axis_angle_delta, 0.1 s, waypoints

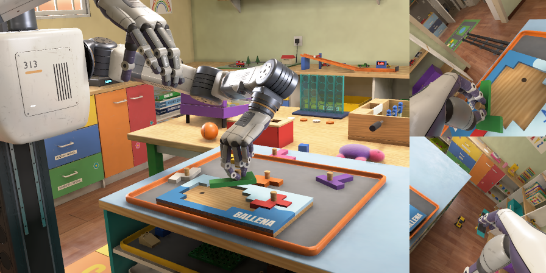R 609 -123 339, 0 0 -100, 100 0 0, 96, tips 15 -12 123, 21 106 124, 4 106 125, -13 107 122, -28 104 102. L 612 124 91, 0 0 -100, 33 94 0, 5, tips 15 -37 124, 24 -57 126, 6 -57 125, -10 -41 58, -22 -41 53. Camera 1130 -653 431, -59 76 -26, 80 60 -6

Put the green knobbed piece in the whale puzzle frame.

right position: 0.0 0.0 0.0
left position: -2.2 -2.9 0.0; rotation: 0.00 0.01 -1.00 26.9; gripper: 0.0; thumb: 0.1 -0.5 -0.2; index: -0.1 0.2 -0.1; middle: 0.0 0.1 -0.1; ring: 0.0 0.0 0.0; little: 0.1 0.0 0.1
